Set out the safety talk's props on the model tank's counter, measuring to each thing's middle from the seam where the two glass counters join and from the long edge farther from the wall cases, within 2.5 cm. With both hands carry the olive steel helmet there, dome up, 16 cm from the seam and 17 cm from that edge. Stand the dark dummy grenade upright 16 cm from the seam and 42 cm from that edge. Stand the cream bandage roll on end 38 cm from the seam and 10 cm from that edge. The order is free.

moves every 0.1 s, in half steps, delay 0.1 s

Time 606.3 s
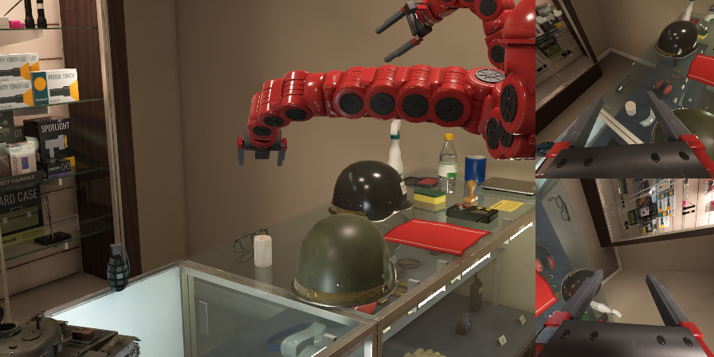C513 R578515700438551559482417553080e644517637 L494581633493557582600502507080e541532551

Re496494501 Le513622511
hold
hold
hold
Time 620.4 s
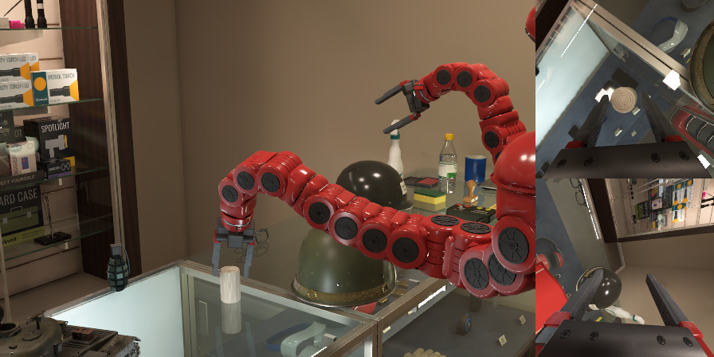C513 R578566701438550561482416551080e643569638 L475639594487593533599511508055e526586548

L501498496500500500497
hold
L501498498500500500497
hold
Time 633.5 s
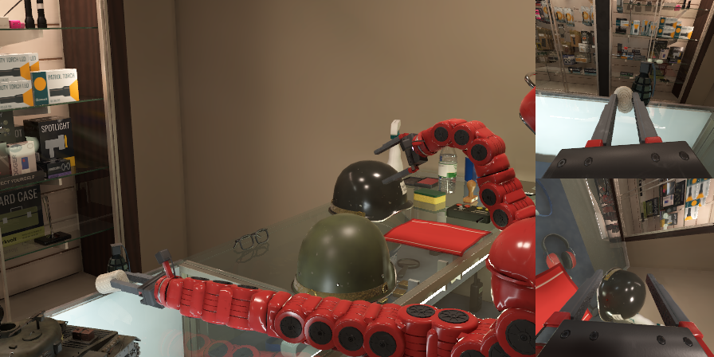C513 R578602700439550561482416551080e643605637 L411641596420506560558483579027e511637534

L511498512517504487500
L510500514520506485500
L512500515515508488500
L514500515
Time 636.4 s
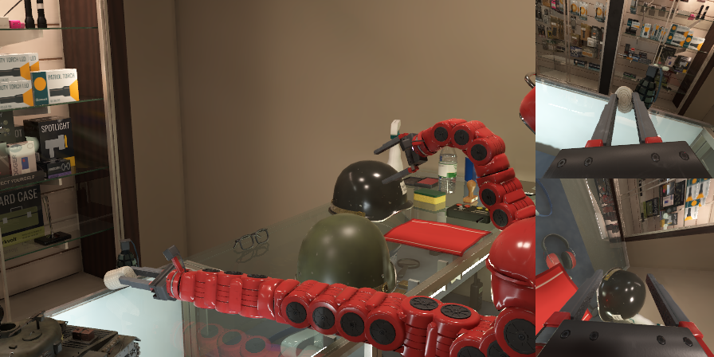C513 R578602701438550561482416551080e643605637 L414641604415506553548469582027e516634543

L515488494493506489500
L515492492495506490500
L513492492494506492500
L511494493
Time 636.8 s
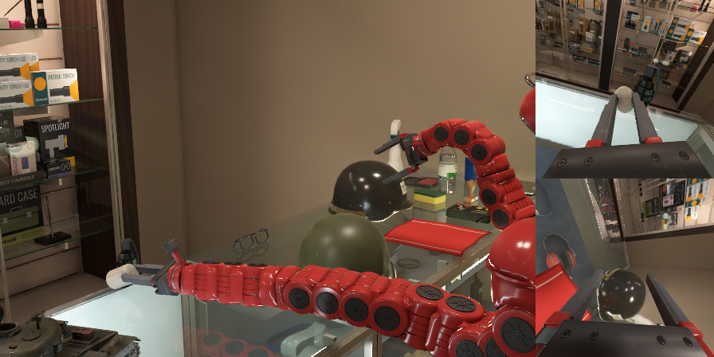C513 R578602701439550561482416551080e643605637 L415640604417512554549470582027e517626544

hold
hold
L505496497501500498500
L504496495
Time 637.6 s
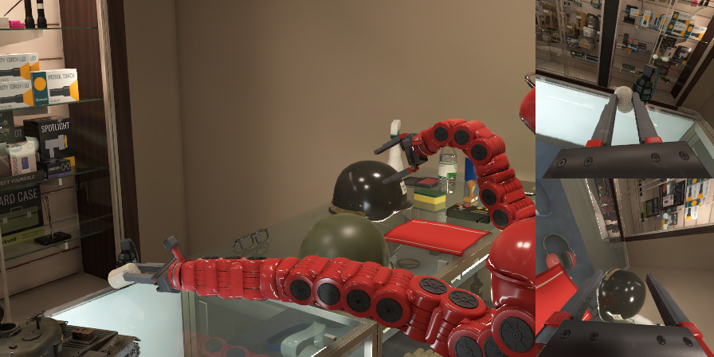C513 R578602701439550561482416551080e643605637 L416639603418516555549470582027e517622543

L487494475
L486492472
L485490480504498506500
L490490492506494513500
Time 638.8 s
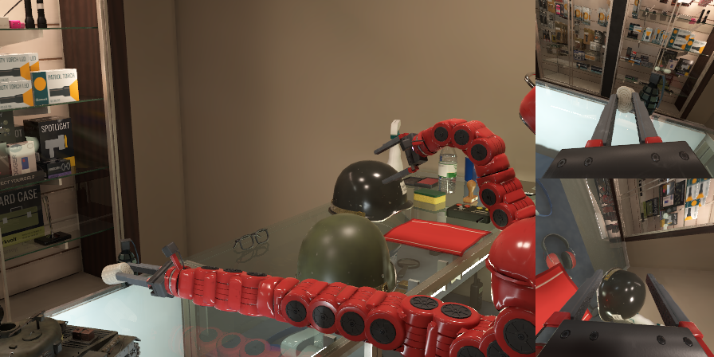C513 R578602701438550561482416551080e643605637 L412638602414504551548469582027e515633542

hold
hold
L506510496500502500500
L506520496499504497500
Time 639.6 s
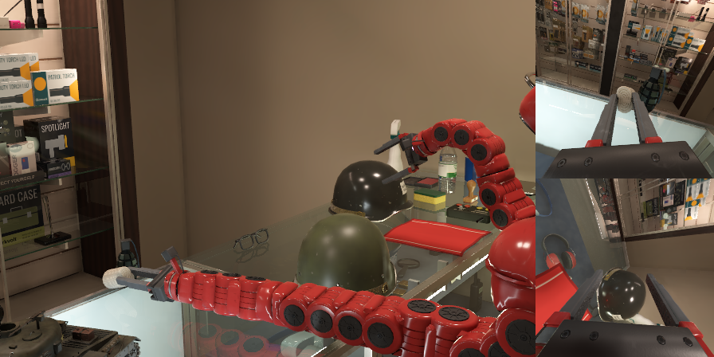C513 R578602700439550561482416551080e643605637 L412641602415505552549469582027e514635542

L523488508493500489500
L525488506494500487500
L526490504494500487500
L524494504495500490500
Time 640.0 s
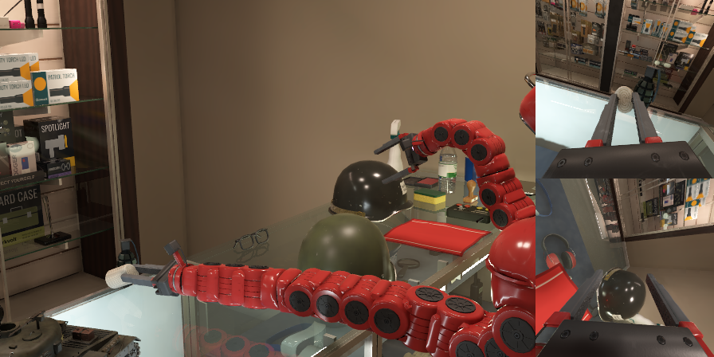C513 R578602701438550561482416551080e643605637 L415640604415511552547470583027e517629544

L516494497496500492500
L506498487
L493496477
L488496473
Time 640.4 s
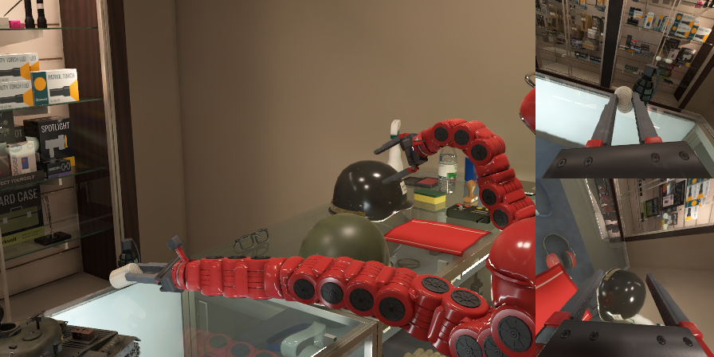C513 R578602701439550561482416551080e643605637 L417640604416515552546469583027e519622545

L489496475
hold
hold
L501496496
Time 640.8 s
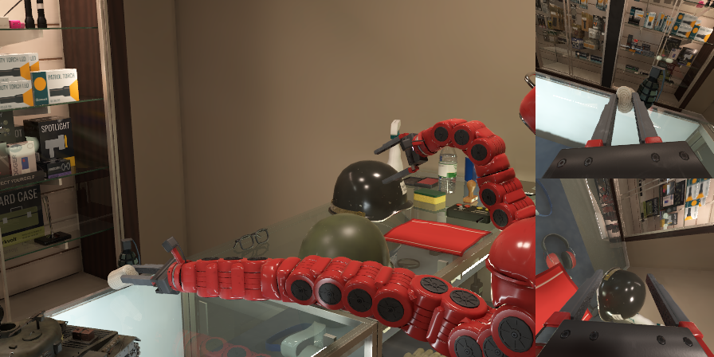C513 R578602701439550561482416551080e643605637 L415640601416515552546469583027e517622543

L503496497
hold
hold
hold
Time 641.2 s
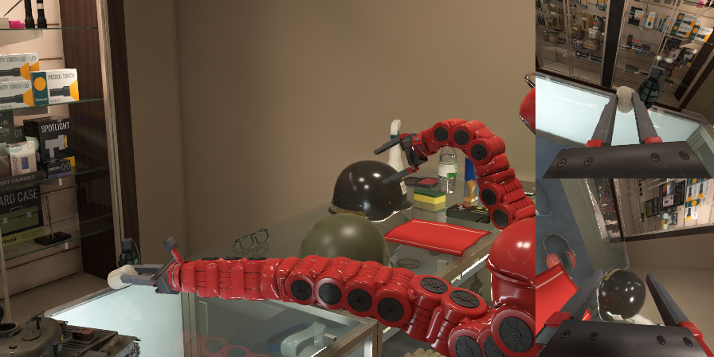C513 R578602701438550561482416551080e643605637 L415639601416515552546469583027e517622543

hold
hold
L501498496
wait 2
L501498496
hold
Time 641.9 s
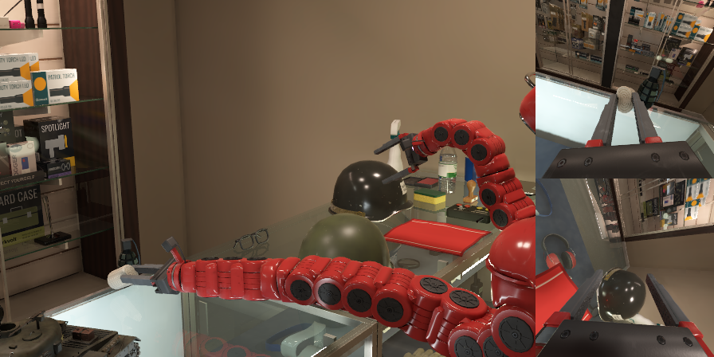C513 R578602701439550561482416551080e643605637 L415640601416515552546469583027e517622543

hold
hold
L497496489
L491496482
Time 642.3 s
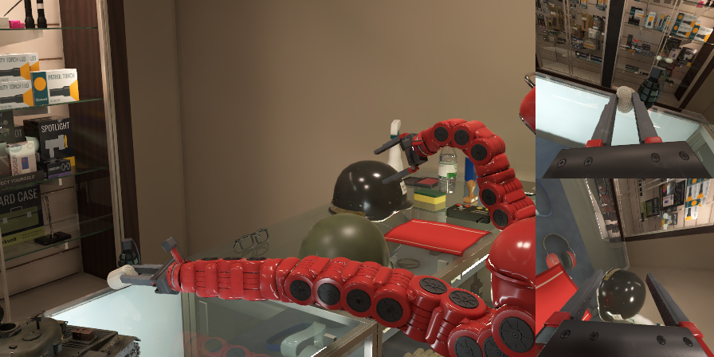C513 R578602701439550561482416551080e643605637 L415640601416515552546469583027e517622543

L488500485503500505500
L487502494505500510500
L492506506508500515500
L497508514509502516500
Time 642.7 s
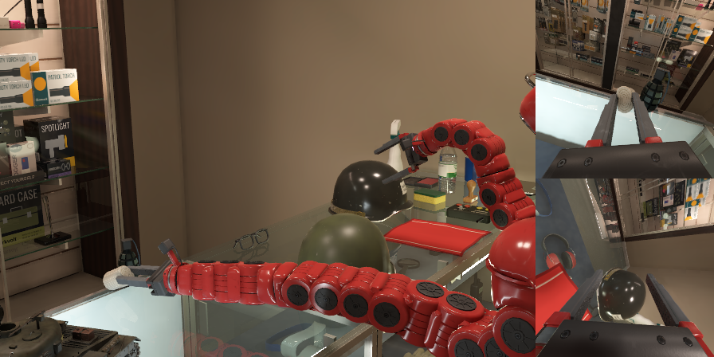C513 R578602700438550561482416551080e643605637 L413639600416513552547470583027e515624542

L506508519509502511500
L513504519
L519498519
L521492513501500498500
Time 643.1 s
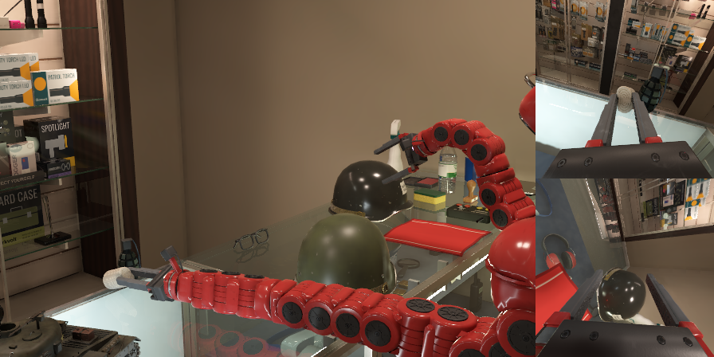C513 R578602701439550561482416551080e643605637 L413641603415506553549469582027e514634541

L521490511497500497500
L524492510496500494500
R501498498 L526492511496500492500
L526494511496500492500
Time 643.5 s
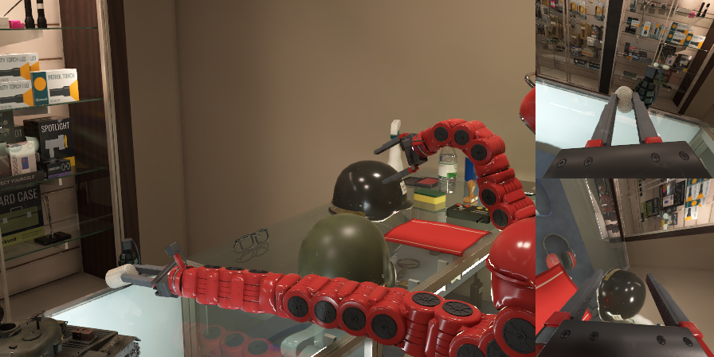C513 R578602701438550561482416551080e643605637 L415640605415508553548470582027e516632544

L526494511496500492500
R503496499 L525494513496500492500
L520494509
R499496496
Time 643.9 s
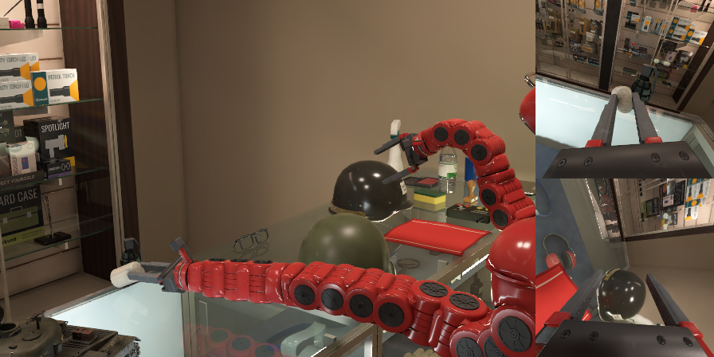C513 R578602701439550561482416551080e643605637 L418640608416512552547469583027e520625547

L508498501499500497500
hold
hold
hold
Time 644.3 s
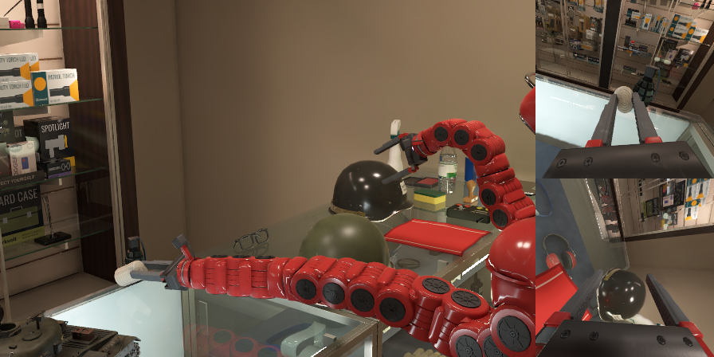C513 R578602700439550561482416551080e643605637 L419640608416514552547469583027e520623548

hold
R501498498
hold
L503496492
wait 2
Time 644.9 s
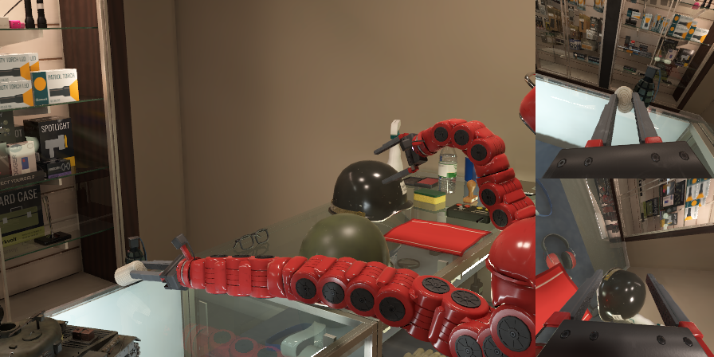C513 R578602701439550561482416551080e643605637 L419640608416514552546469583027e520623548

hold
hold
L497498491
L493498483
L485498474
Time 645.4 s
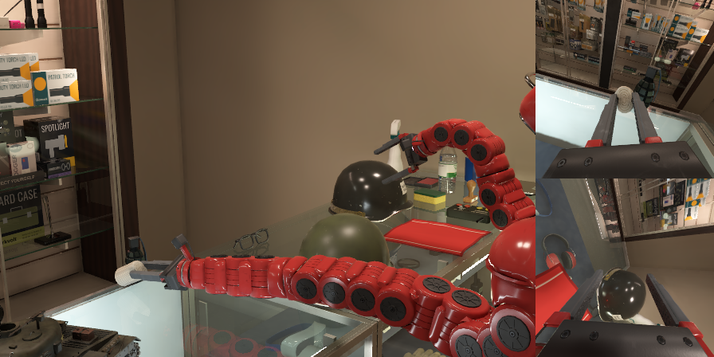C513 R578602701438550561482416551080e643605637 L419640608416514552547469583027e520623548

R501496496 L482498471
L482500477503502505500
L485502487506502508500
L488504498506504513500
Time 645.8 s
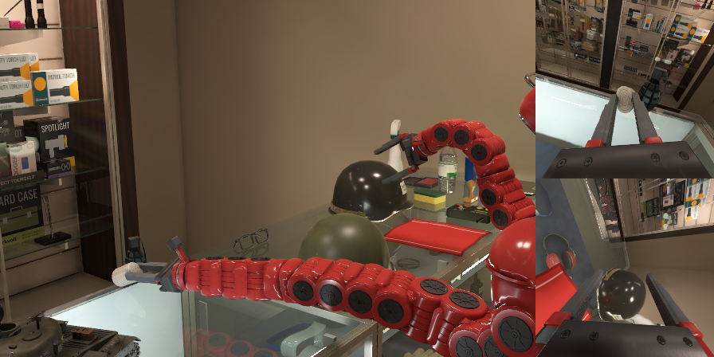C513 R578602700438550561482416551080e643605637 L416640604416513553547470583027e517626545

L496506507508504513500
L503504511
L512504515
L518496516502502501500
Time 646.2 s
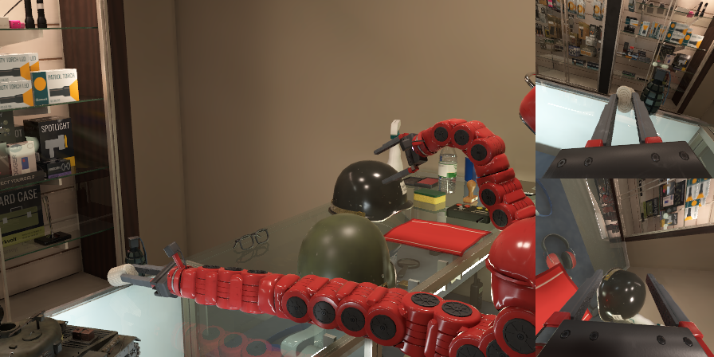C513 R578602700439551561482416551080e643605637 L414641605416507554550470581027e516633543

L519492513501504498500
L520492511499506496500
L521492507497506495500
L523492506496508494500
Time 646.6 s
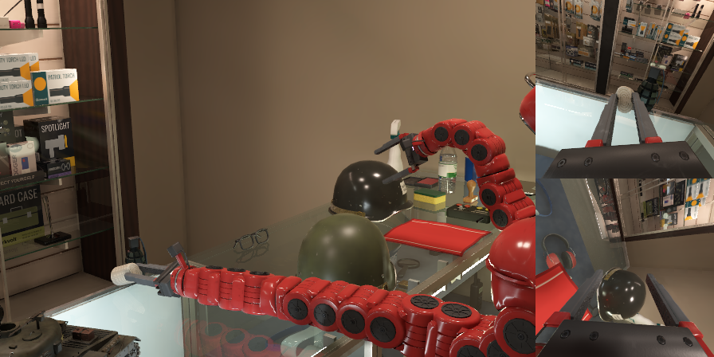C513 R578602700438550561482416551080e643605637 L417641608417507556551469580027e517632545

L526492504496508494500
L528494505496510494500
L530496506496510494500
L528496505496510494500
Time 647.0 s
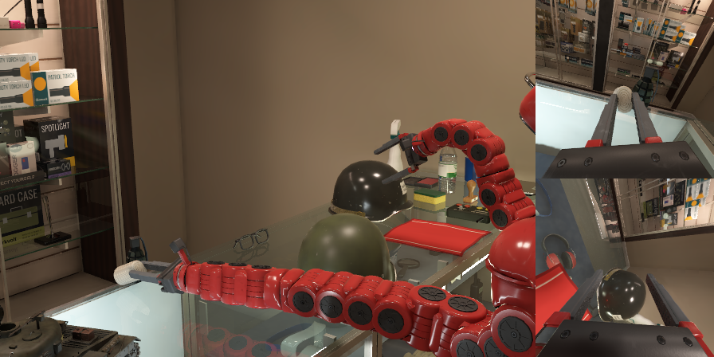C513 R578602700438550561482416551080e643605637 L419640609420510559554469579027e519629546

L526496504497508495500
L520494504
L512496502499504497500
L507496498
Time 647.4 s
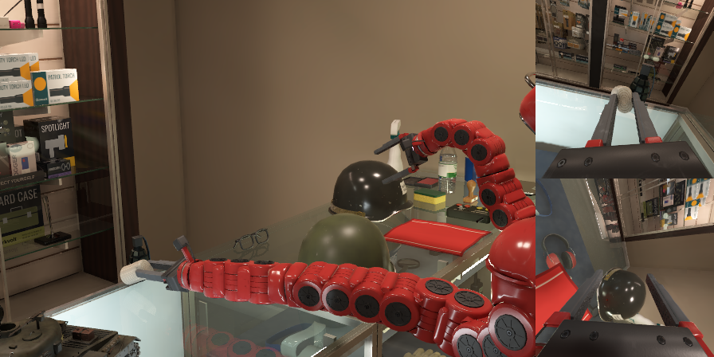C513 R578602700439550561482416551080e643605637 L423640610422513562556470577027e521626546

hold
hold
hold
hold
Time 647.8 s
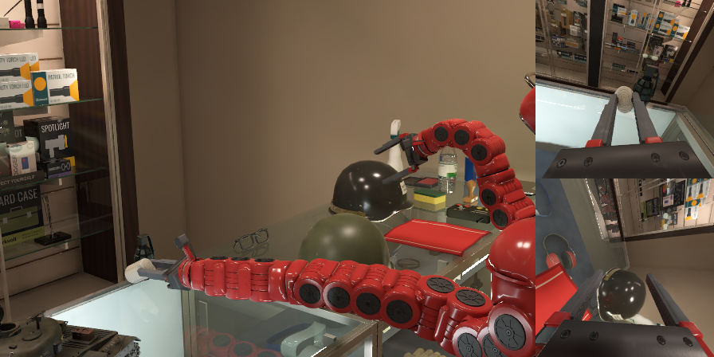C513 R578602701439550561482416551080e643605637 L423639611423514562557470577027e521625546

hold
L501500498
hold
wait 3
L499498491
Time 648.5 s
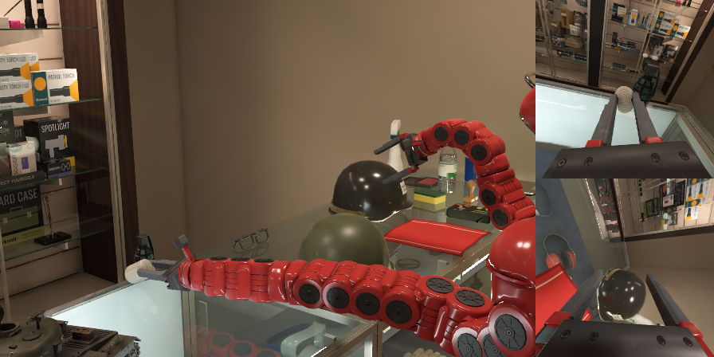C513 R578602700438550561482416551080e643605637 L423640611423514562556470577027e521625546

L492498485
L487498477
L483496475502500501500
L482498484503494505500
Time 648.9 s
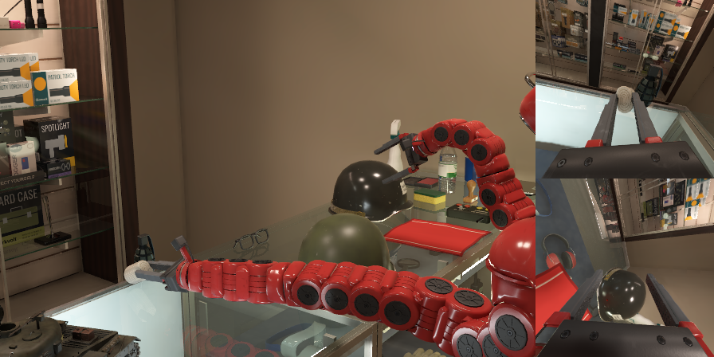C513 R578602700438550561482416551080e643605637 L422640609423514562556470577027e519625544

L480500496506488508500
L484502509509484511500
L486502516509482511500
L496506520508486509500
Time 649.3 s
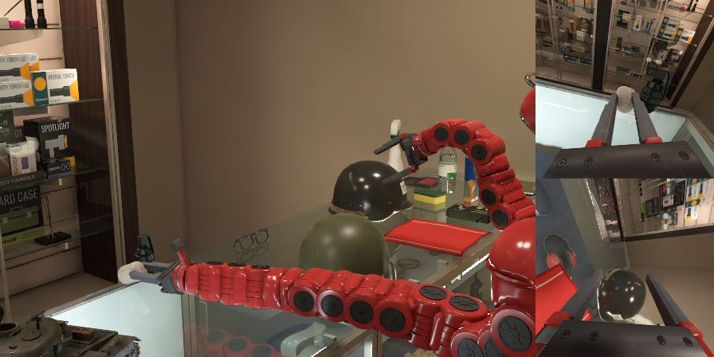C513 R578602701438550561482416551080e643605637 L418640609418509557553470580027e518631546

L508506522506490506500
L515500518503496503500
L521494513500500500500
L522490510497504497500
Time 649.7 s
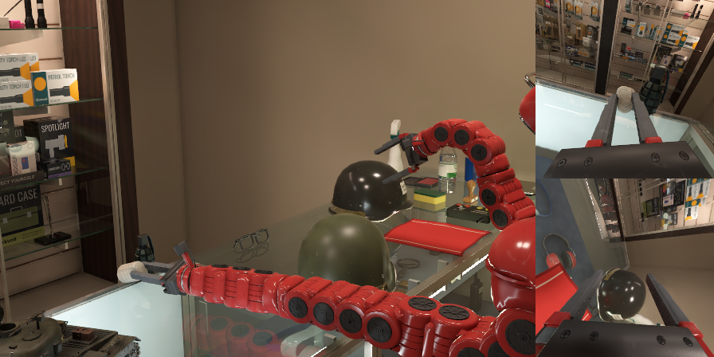C513 R578602701439550561482416551080e643605637 L419641613416506554550469581027e517634547

R501498498 L524490504496506494500
L525490502496508492500
L527492501496510492500
R501496496 L530494499496512492500
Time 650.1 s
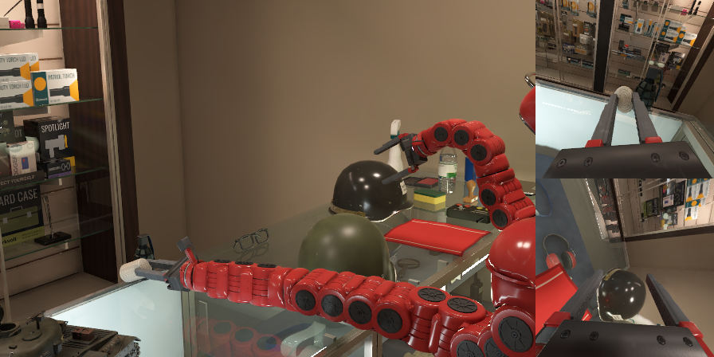C513 R578602700438550560482416551080e643605637 L422640614418509557552470580027e521629549

L532494500496512492500
L528494499496512494500
L520494498
hold
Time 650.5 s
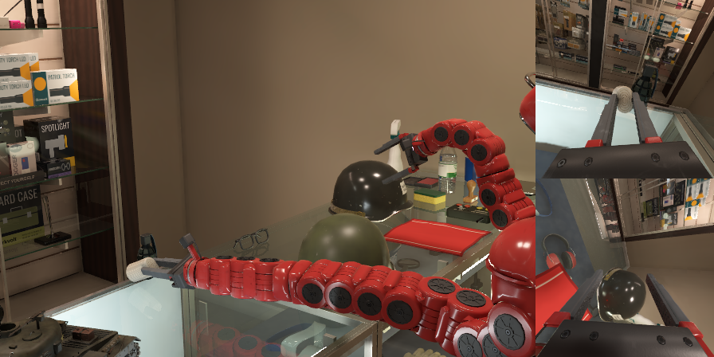C513 R578602700439550561482416551080e643605637 L426640614422513561556470577027e523625549

hold
L504500499
hold
hold
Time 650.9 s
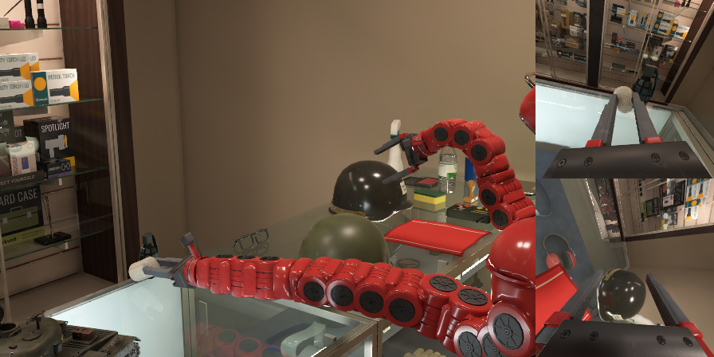C513 R578602700439550561482416551080e643605637 L426640614423514562556470577027e523625548

R501496498
hold
L503498499
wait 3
L499496491
L492496485
L487496477
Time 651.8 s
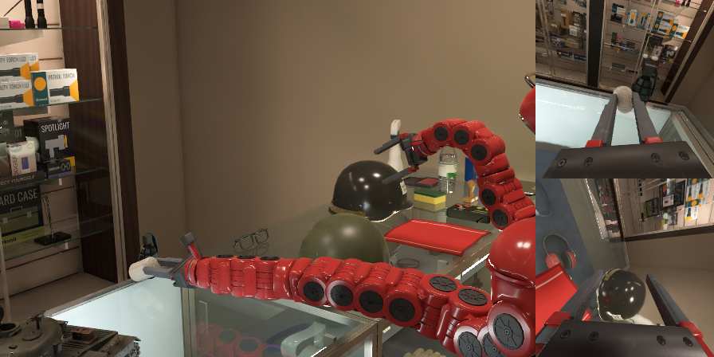C513 R578602701438550561482416551080e643605637 L426640614423514562556470577027e523625549

L481498475
L477500480503494503500
L475502492506488508500
L477502507509484511500
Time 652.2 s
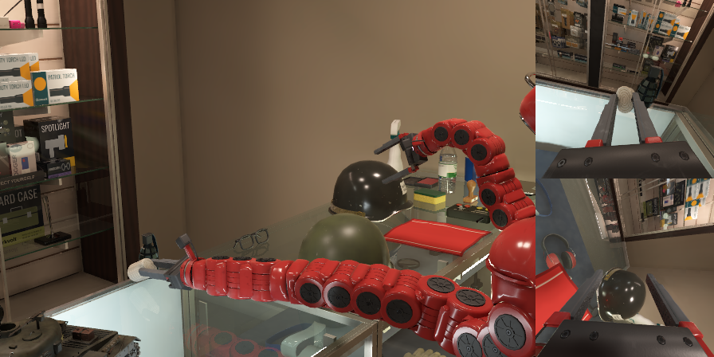C513 R578602701438550561482416551080e643605637 L423640611422514561556470577027e521625547

L482504515510482514500
L494504517509486510500
L509508516
L518498515502498501500
